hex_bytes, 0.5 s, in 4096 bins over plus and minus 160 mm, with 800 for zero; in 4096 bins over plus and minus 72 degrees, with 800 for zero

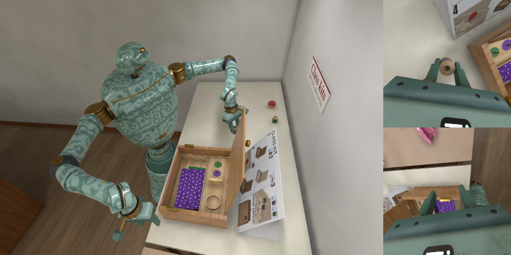R -258 721 250, 15 99 -2, -99 15 7, 55. L 135 796 751, 14 97 -20, -82 0 -57, 34. Base. Camera 959, -10 70 70, 99 14 0

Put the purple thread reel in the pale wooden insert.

8008008008008008007F6977DC97428057F87F3C8A800800800
